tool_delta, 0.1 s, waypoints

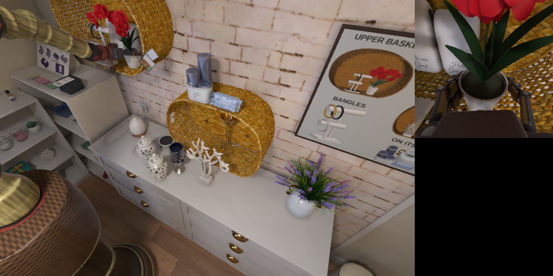R -426 457 1158, 40 36 84, 92 -14 -38, 88. Base. Camera 1113, 0 70 71, 100 0 0

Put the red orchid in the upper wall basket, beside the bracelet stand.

R500500500500499500495 B500500500
